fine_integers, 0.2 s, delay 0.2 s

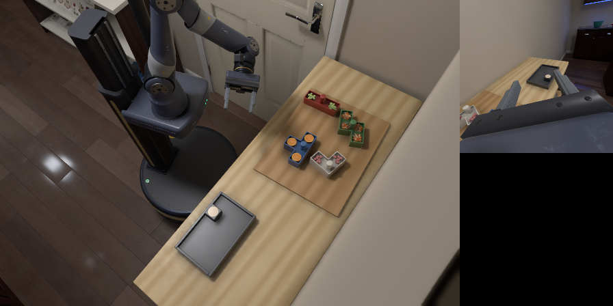R 406 -67 247, 23 -96 -17, -95 -26 19, 72. Base. Camera 713 -660 1175, -26 41 -88, 92 38 -9
40612,-6731,24699,16000,-10221,11489,7151,0,0,0

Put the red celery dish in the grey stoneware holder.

46359,1025,22108,17711,-10840,11330,4551,17,15,1
